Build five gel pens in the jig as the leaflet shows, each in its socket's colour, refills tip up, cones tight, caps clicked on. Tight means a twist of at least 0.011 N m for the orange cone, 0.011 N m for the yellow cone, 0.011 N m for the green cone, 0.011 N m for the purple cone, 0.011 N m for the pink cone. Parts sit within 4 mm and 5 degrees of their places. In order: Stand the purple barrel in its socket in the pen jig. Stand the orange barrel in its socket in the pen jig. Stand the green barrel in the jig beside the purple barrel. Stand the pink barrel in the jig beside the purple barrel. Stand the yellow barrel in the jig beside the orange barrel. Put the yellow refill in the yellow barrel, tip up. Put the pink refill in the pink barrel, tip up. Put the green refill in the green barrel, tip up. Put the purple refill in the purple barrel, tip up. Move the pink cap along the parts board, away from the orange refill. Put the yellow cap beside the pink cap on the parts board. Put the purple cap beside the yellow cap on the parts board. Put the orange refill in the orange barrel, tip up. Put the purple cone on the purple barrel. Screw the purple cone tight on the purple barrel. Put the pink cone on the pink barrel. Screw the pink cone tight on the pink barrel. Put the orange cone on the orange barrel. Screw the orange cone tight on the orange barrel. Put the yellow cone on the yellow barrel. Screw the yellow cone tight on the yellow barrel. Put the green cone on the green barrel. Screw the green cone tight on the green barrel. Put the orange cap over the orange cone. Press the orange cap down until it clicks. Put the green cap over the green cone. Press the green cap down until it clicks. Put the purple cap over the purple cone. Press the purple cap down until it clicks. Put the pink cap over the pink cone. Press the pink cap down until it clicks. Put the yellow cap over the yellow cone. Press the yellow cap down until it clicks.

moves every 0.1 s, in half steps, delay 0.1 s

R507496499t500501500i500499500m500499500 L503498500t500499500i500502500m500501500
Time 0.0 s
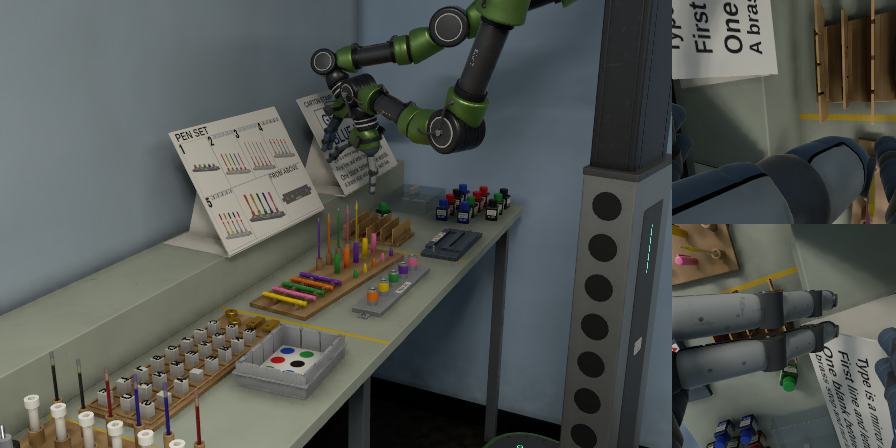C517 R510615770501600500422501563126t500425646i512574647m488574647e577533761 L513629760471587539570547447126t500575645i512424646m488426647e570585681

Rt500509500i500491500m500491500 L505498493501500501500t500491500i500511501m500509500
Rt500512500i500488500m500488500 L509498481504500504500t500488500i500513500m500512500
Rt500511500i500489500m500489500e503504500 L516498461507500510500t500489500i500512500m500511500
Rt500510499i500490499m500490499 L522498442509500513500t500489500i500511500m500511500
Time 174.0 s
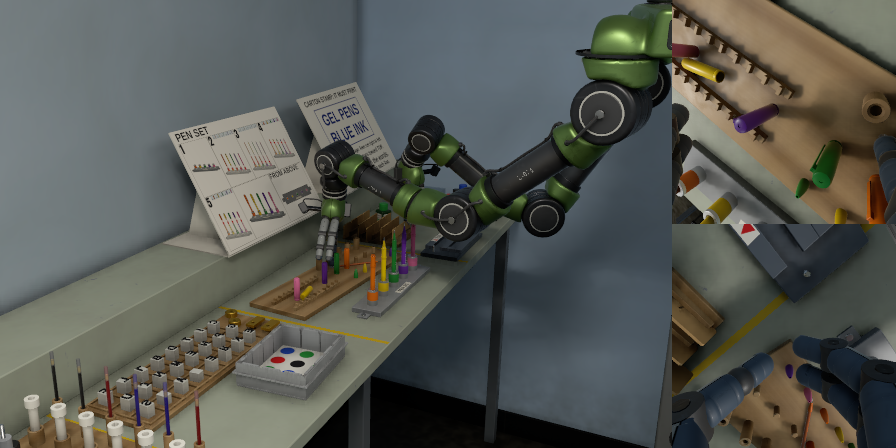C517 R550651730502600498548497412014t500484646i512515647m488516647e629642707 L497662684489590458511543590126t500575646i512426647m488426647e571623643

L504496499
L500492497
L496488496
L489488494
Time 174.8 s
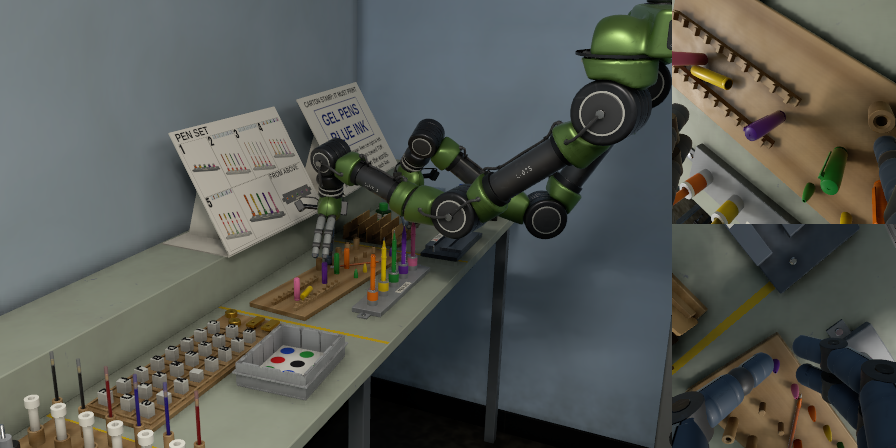C517 R549653725502600497550497414014t500484646i512515647m488516647e630642705 L495661683489590457511544589126t500575646i512426647m488426647e569621643

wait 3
L503498500
hold
R503500500
L504498502
hold
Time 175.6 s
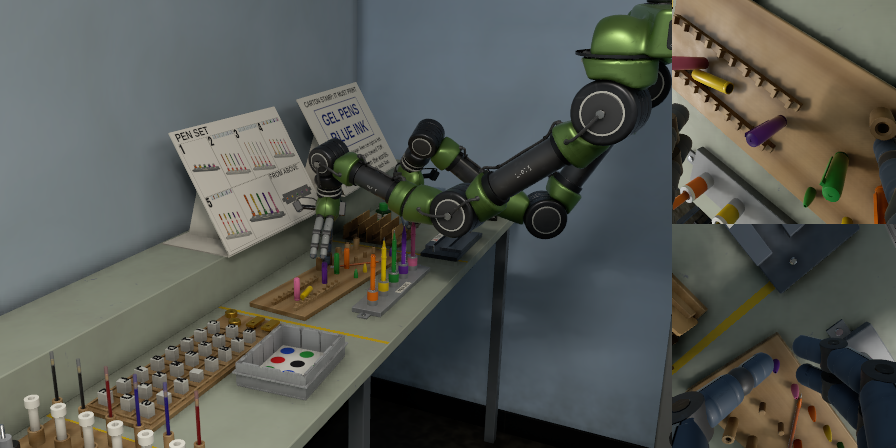C517 R549653725502600497550497414014t500484646i512515647m488516647e630642705 L494661683489590457511544589126t500575646i512426647m488426647e568621643

R501498501
hold
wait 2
L515496508
L528496515
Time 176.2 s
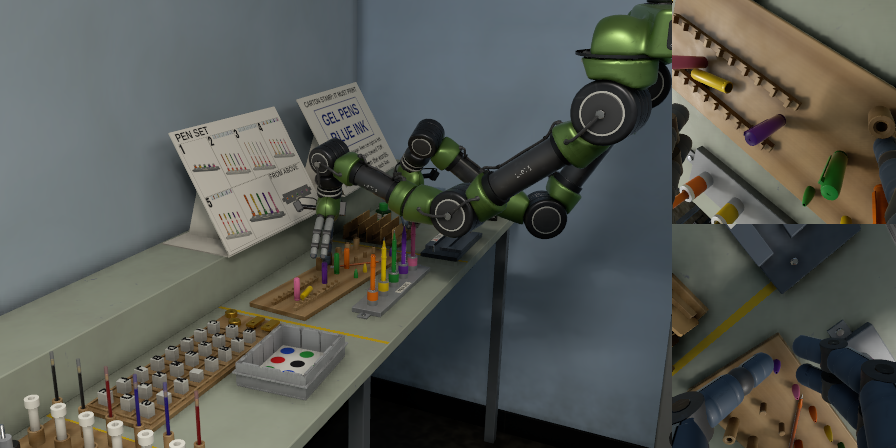C517 R549653725502600497550497414014t500484646i512515647m488516647e630642705 L494661683489590457511544589126t500575646i512426647m488426647e569621643

L540494520
L543496520
L544496519
L546498518499498499500
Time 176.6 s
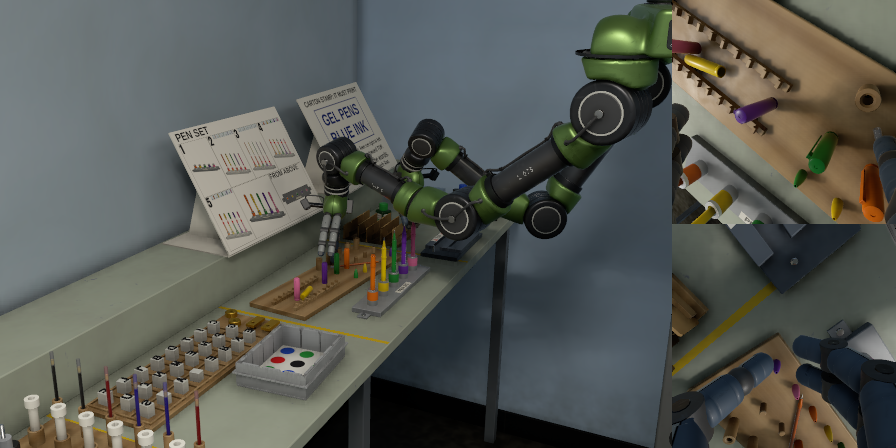C517 R549653725502600497550497414014t500484646i512515647m488516647e630642705 L499660686489590458511544589126t500575646i512426647m488426647e572623644

L546498512
L548498508
L548500502500500500500
L548498499
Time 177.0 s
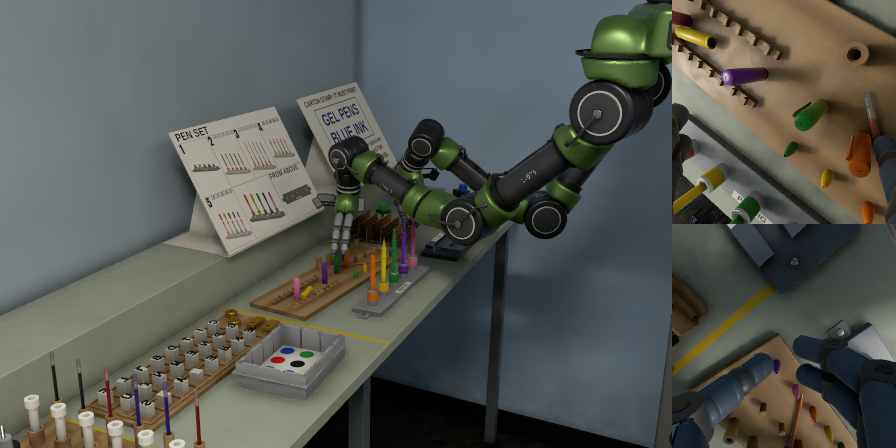C517 R549653725502600497550497414014t500484646i512515647m488516647e630642705 L506660688490590457511544589126t500575646i512426647m488426647e576626644

L548500496
L547500495
L546504493
L540508493
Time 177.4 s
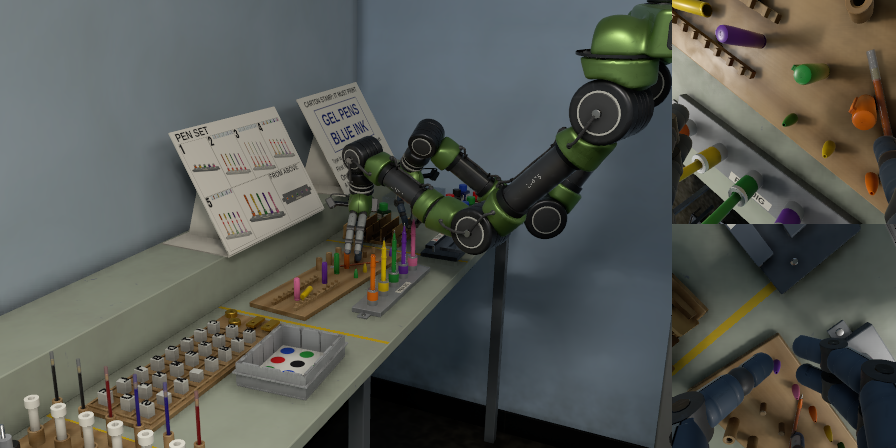C517 R549653725502600497550497414014t500484646i512515647m488516647e630642705 L515661688489590457511544589126t500575646i512426647m488426647e581631643

L527514494
L516516496
L506514500
L501506504
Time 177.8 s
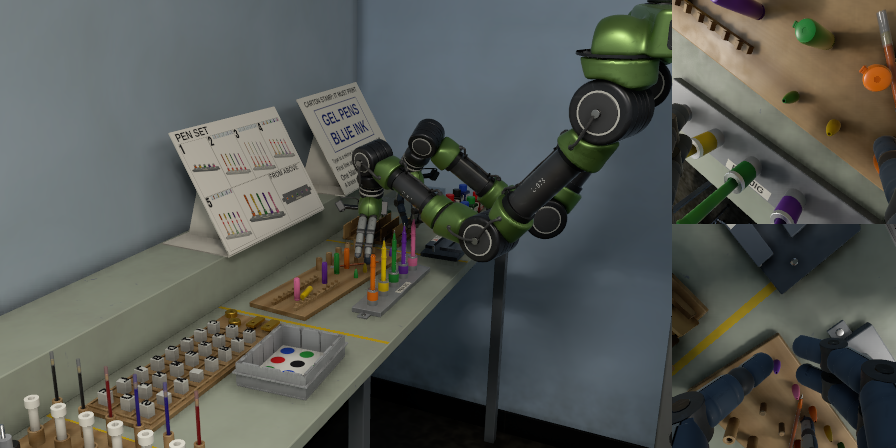C517 R549653725502600497550497414014t500484646i512515647m488516647e630642705 L520663687490590457511544589126t500575646i512426647m488426647e584634641

L498502507
L498502507
L498502510t500502499
L498502510
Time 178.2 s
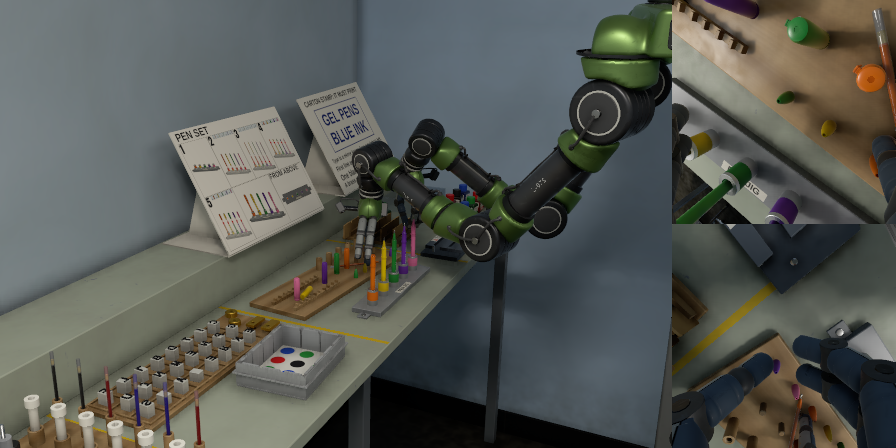C517 R549653725502600497550497414014t500484646i512515647m488516647e630642705 L520663688490590458511543589126t500574646i512426647m488426647e584634642

L498502513t500503499
L500500511
L500500511t500503499
L498502510t500503499
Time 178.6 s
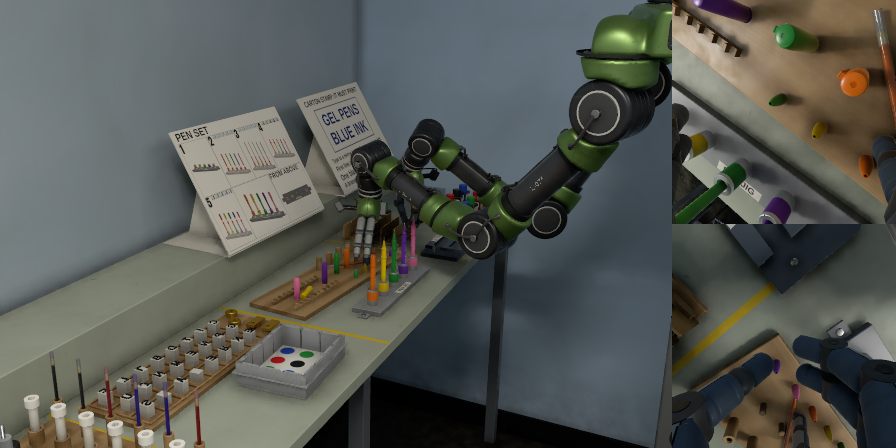C517 R549653725502600497550497414014t500484646i512515647m488516647e630642705 L519663690490590458511543589126t500574646i512426647m488426647e584633643

L497502508
L498502507
hold
L500502503t500502499
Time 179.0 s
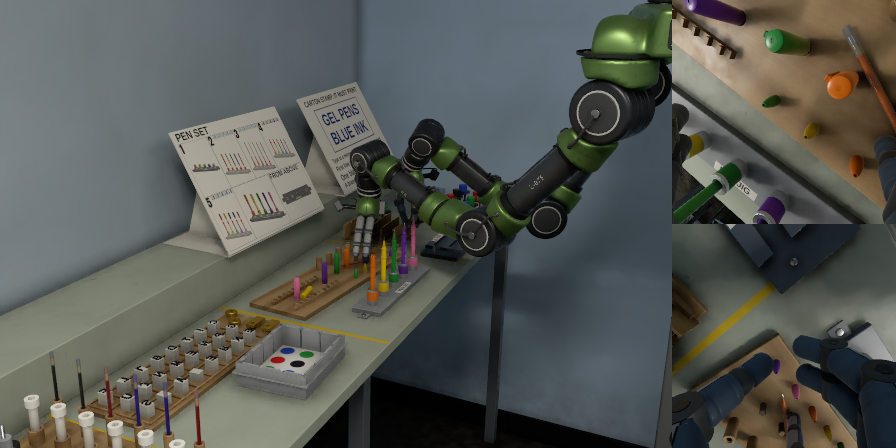C517 R549653725502600497550497414014t500484646i512515647m488516647e630642705 L518663692490590458511543589126t500575646i512426647m488426647e583632644

L501500499
L503496497
L503488494
L502482493t500502499
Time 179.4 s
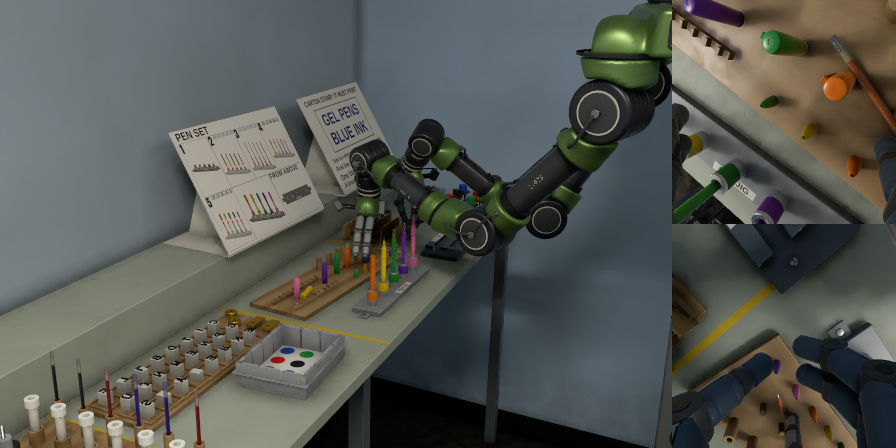C517 R549653725502600497550497414014t500484646i512515647m488516647e630642705 L518663692490590458511543589126t500575646i512426647m488426647e583632644

L502482493t500499500
hold
hold
hold
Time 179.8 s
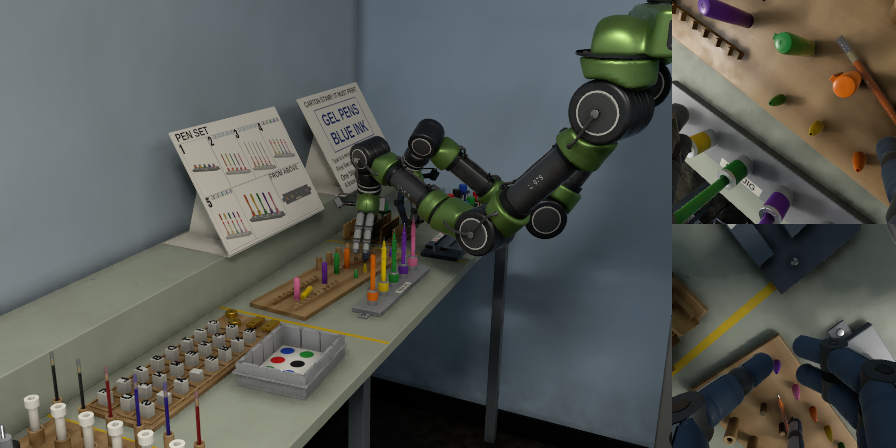C517 R549653726502600497550497414014t500484646i512515647m488516647e630642705 L518661691490590457511544589126t500576645i512426647m488426647e583632644

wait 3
L501498499
hold
hold
L495498507
L491498514
L489500518
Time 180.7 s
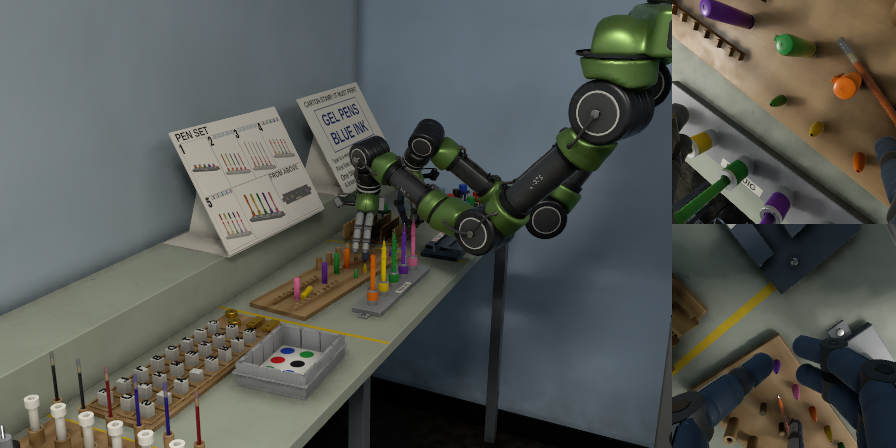C517 R549653725502600497550497414014t500484646i512515647m488516647e630642705 L518661691490590457511544589126t500575645i512426647m488426647e582632644

L489504515
L493508510
L497510503
L500508500
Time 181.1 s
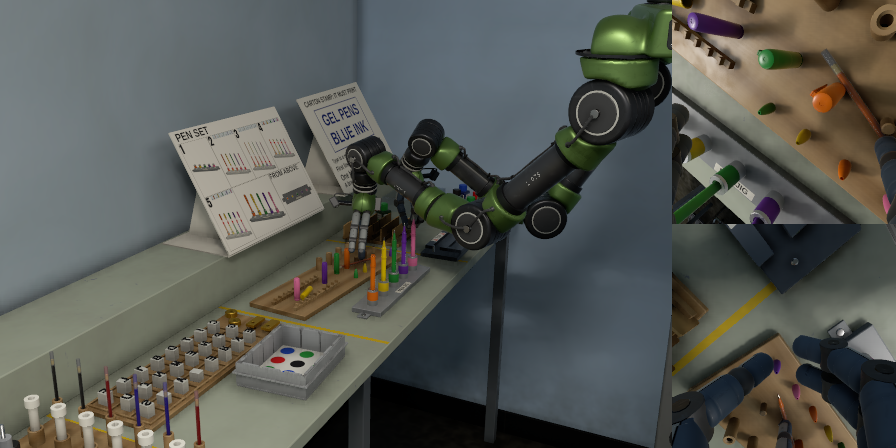C517 R549653726502600497550497414014t500484646i512515647m488516647e630642705 L516662694490590457511544589126t500575645i512426647m488426647e581629646

hold
L504504499t500499501
L506502500
L510502502
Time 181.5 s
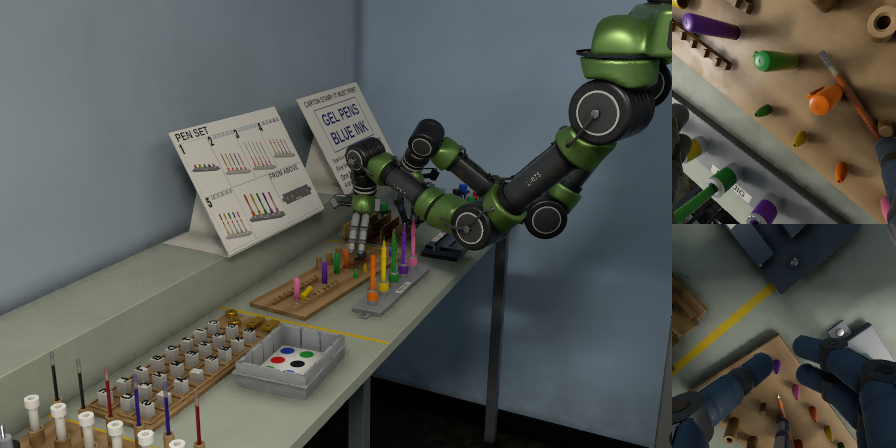C517 R549653725502600497550497414014t500484646i512515647m488516647e630642705 L516662694490590458510543590126t500576645i512426647m488426647e581629646

L511502503
L514502506
L515502508
L517502509
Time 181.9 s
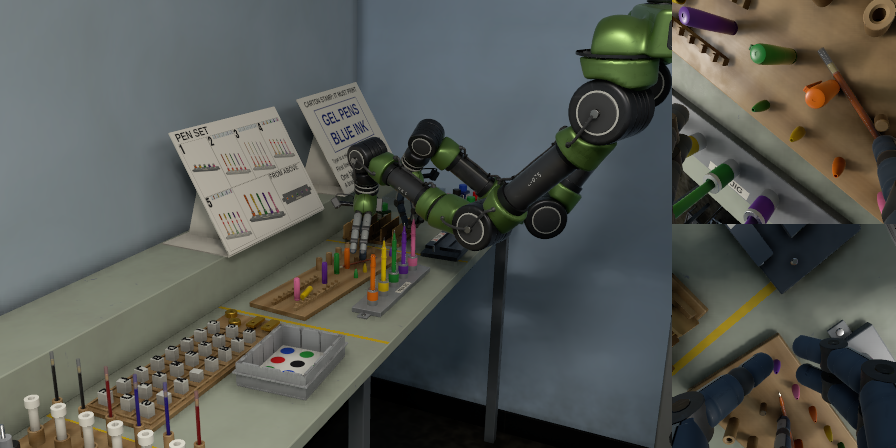C517 R549653725502600497550497414014t500484646i512515647m488516647e630642705 L517662695490590458510543590126t500574646i512426647m488426647e581630646

L519502509
L519502509t500501499
L519502509
L517500509t500502499
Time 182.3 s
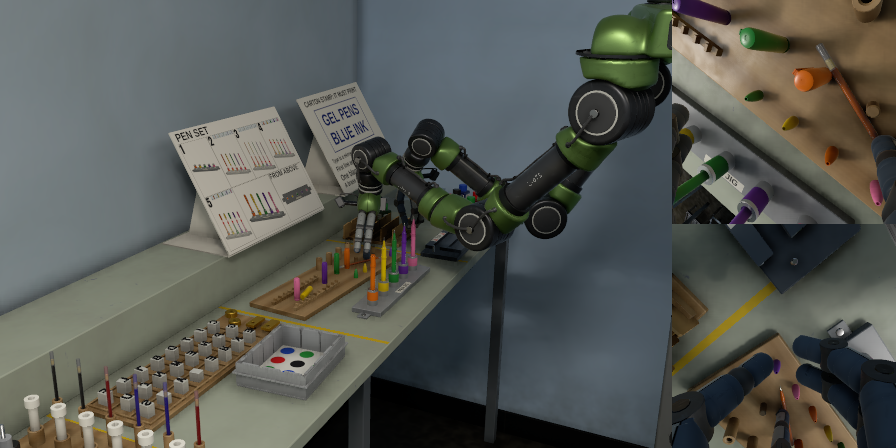C517 R549653725502600497550497414014t500484646i512515647m488516647e630642705 L520663697490590458510543590126t500573646i512426647m488426647e583630647

L517500509
L515500508t500502499
L512500508
hold
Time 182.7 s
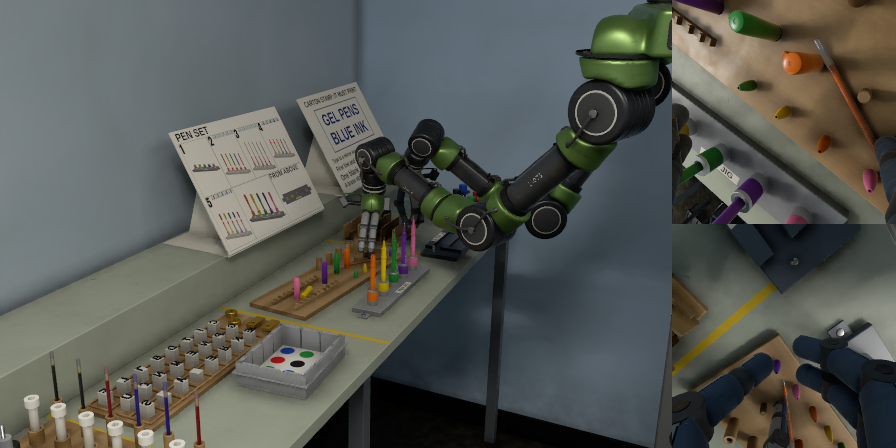C517 R549653726502600497550497414014t500484646i512515647m488516647e630642705 L522663698490590457510544589126t500576645i512426647m488426647e584630647

L506498503
Lt500499501
hold
hold
hold
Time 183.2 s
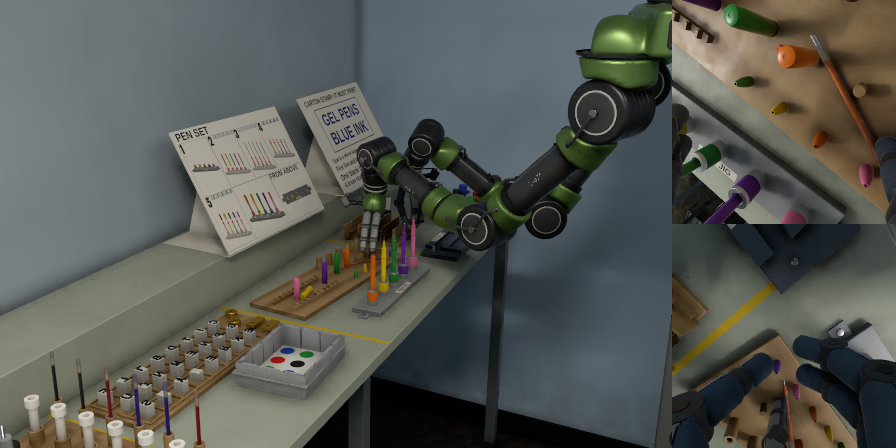C517 R549653726502600497550497414014t500484646i512515647m488516647e630642705 L523663699490590457511544589126t500575645i512426647m488426647e584630648

L499500499
L496502498
hold
L500502497
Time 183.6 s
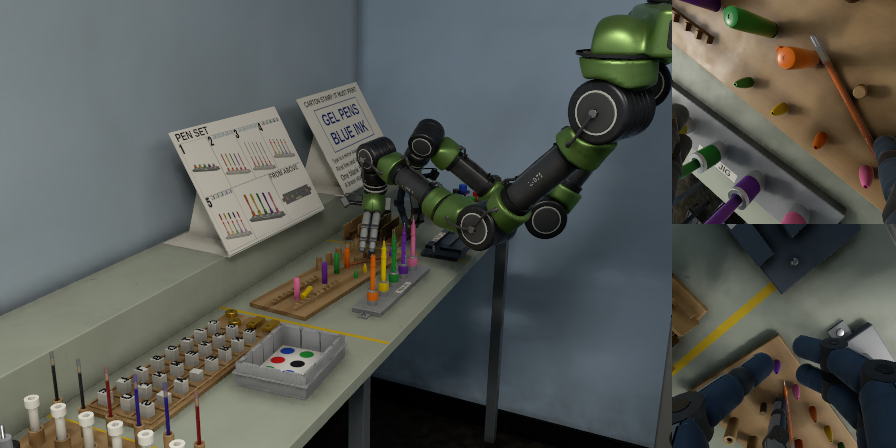C517 R549653726502600497550497414014t500484646i512515647m488516647e630642705 L522663699490590457511544589126t500575646i512426647m488426647e584630648

hold
L503502494t500500499
L505502493500502500500
hold
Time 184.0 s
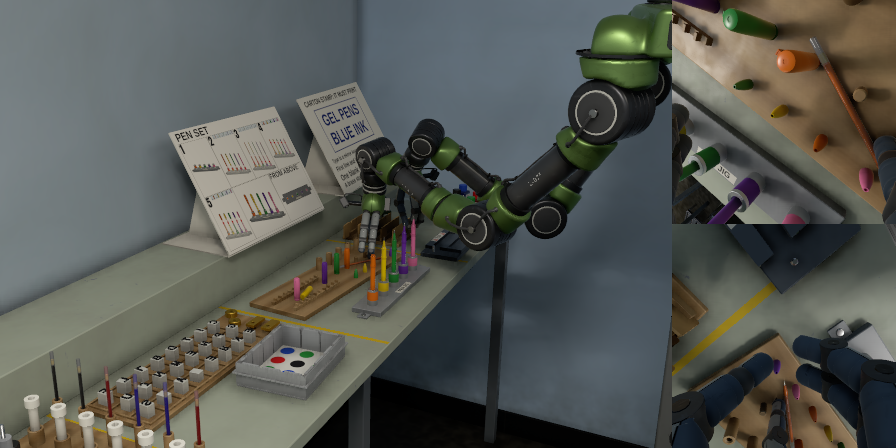C517 R549653725502600497550497414014t500484646i512515647m488516647e630642705 L522663699490590458511543589126t500575646i512426647m488426647e584630648

hold
L504500496
Lt500500501
hold
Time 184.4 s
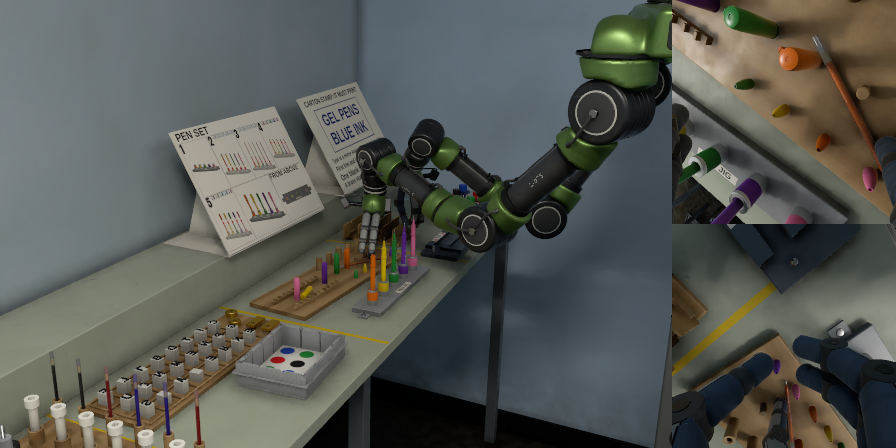C517 R549653725502600497550497414014t500484646i512515647m488516647e630642705 L522663698489590458511543590126t500575645i512426647m488426647e584631647

Lt500499501
L501496499
L499486499
L494476497
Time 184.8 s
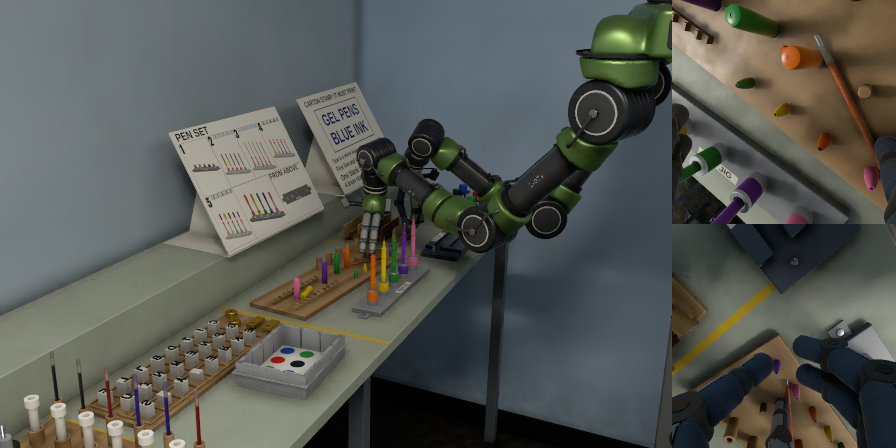C517 R549653725502600497550497414014t500484646i512515647m488516647e630642705 L523663698490590458511543590126t500576645i512426647m488426647e585631647

L486472488
L478476479
L470484473
L466490472
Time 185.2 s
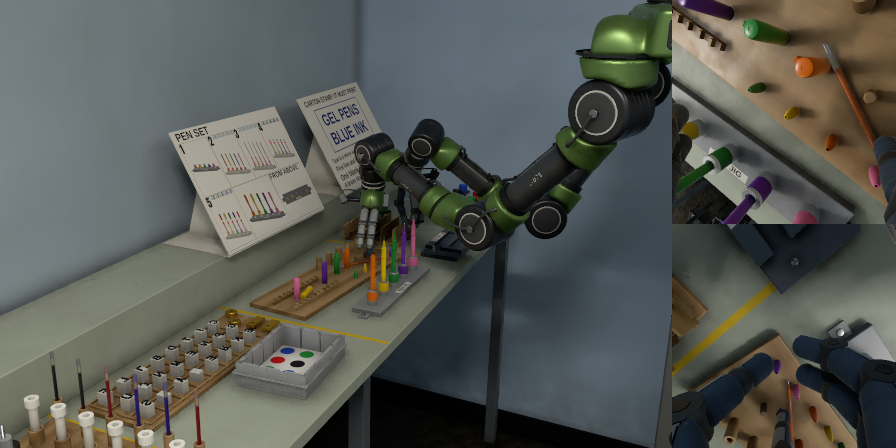C517 R549653726502600497550497414014t500484646i512515647m488516647e630642705 L521660697489590458512544589126t500575646i512426647m488426647e583630647

L462496473
L461498476
L458500478
L458502481
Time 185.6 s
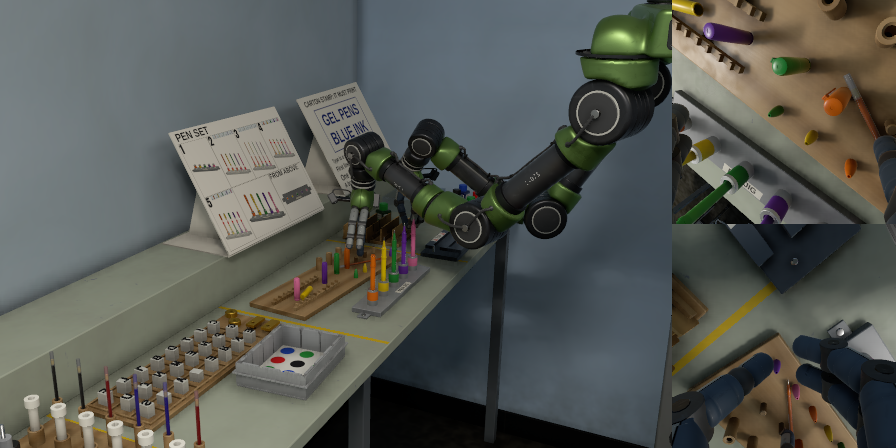C517 R549653725502600497550497414014t500484646i512515647m488516647e630642705 L514659692490590457511544589126t500575646i512426647m488426647e579628646

L457504480
L460504480
L463504477
L466502474
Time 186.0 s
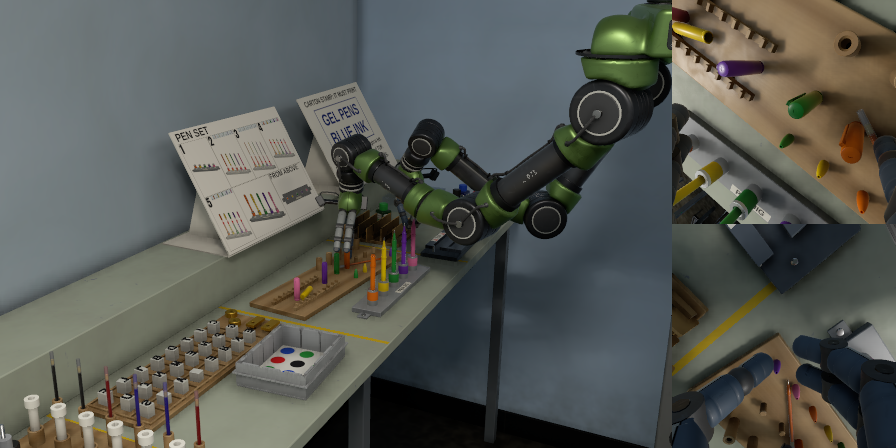C517 R549653725502600497550497414014t500484646i512515647m488516647e630642705 L507660689490590457512544589126t500575646i512426647m488426647e575626645

L469504472
L473502473
L482500481
L492498491
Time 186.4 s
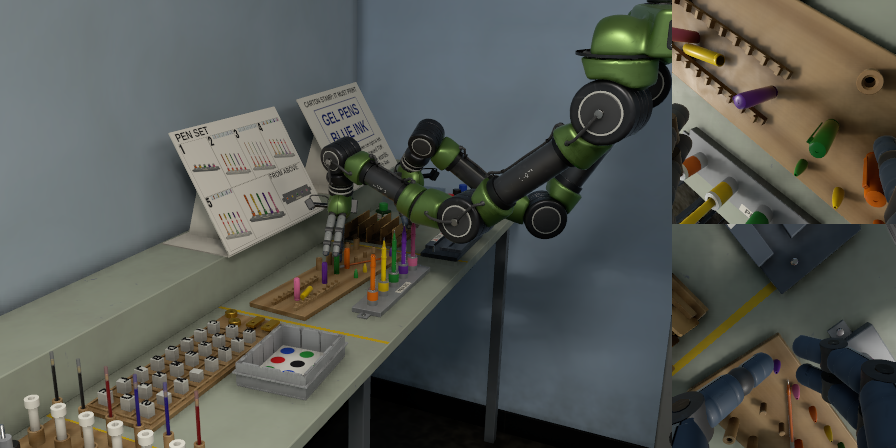C517 R549653725502600497550497414014t500484646i512515647m488516647e630642705 L501661685490590457511544589126t500575646i512426647m488426647e572624643

hold
hold
hold
L503504500499498501500
L503508500
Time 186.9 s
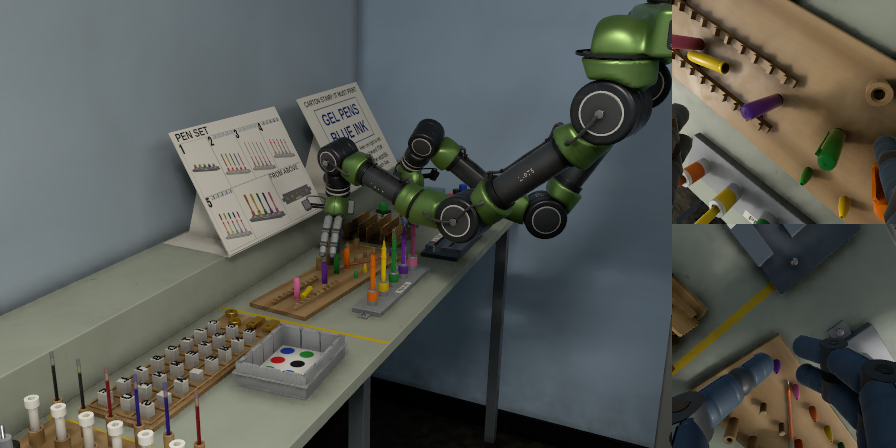C517 R549653725502600497550497414014t500484646i512515647m488516647e630642705 L499661684489590457511544589126t500575646i512426647m488426647e572624643

L503514500
L503514500
L503512500
hold
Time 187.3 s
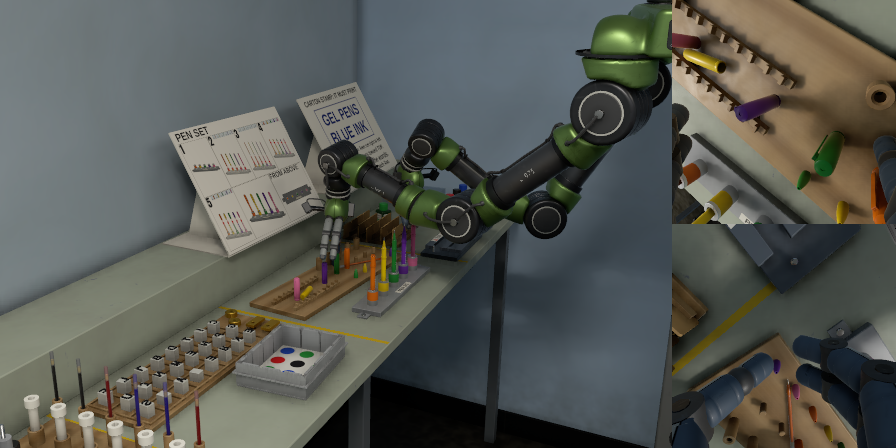C517 R549653725502600497550497414014t500484646i512515647m488516647e630642705 L499663684490590457510544589126t500575646i512426647m488426647e572624643

L506502500
L507502502t500501500
L510502505
L513502505
